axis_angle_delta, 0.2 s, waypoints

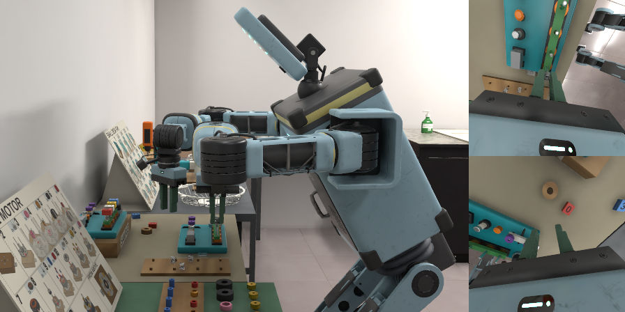R 512 -115 873, 0 0 -100, 64 -77 0, 34. L 378 69 887, 0 0 -100, -100 3 0, 11. Base. Camera 446 1525 1297, -8 -98 -16, -100 7 2

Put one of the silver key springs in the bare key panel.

right position: 2.6 -0.8 0.1; rotation: 0.00 0.00 1.00 23.2
left position: 0.0 -0.1 0.0; rotation: -0.96 -0.25 -0.15 0.2; gripper: 0.0
base: 0.0 0.0 0.0
